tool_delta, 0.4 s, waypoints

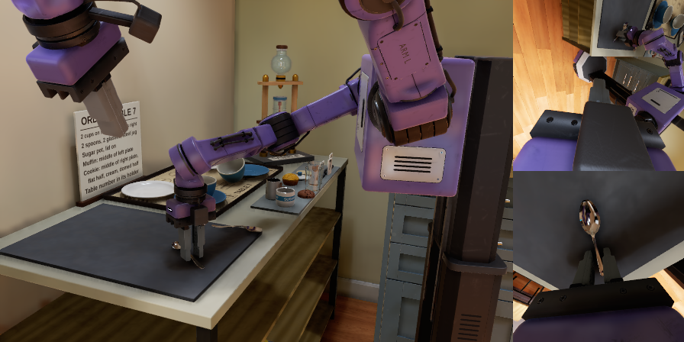R -130 437 918, 0 100 0, 81 0 58, 20. L -172 97 553, 15 85 51, 35 -53 77, 0. Base. Camera 464, 1 26 96, 100 -2 0

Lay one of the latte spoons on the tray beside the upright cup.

R500500505500500500480 L500500500500500500501 B500500500
